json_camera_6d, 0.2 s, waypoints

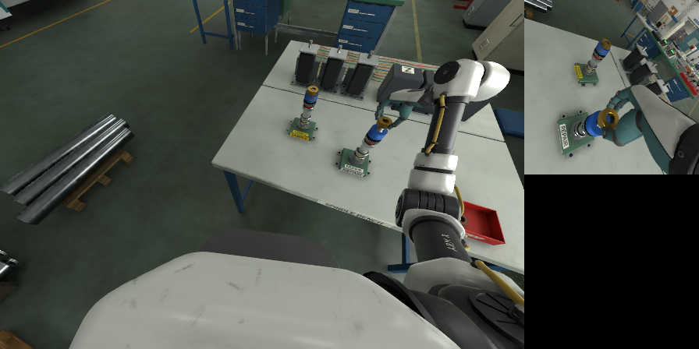R 429 -187 607, 0 51 86, -39 -79 47, 36, tips 15 22 124, 23 72 125, 5 73 125, -10 42 56, -22 41 51. Base. Camera 693, 0 -51 -86
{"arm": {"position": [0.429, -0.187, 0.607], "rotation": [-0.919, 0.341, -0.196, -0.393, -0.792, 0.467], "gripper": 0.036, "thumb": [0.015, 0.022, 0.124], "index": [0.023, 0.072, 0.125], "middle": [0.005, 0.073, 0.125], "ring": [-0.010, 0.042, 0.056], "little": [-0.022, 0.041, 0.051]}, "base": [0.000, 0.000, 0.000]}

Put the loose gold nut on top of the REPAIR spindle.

{"arm": {"position": [0.429, -0.177, 0.619], "rotation": [-0.920, 0.341, -0.195, -0.393, -0.792, 0.468], "gripper": 0.022, "thumb": [0.017, 0.048, 0.117], "index": [0.022, 0.058, 0.122], "middle": [0.005, 0.059, 0.121], "ring": [-0.010, 0.042, 0.056], "little": [-0.021, 0.040, 0.052]}, "base": [0.000, 0.001, 0.000]}
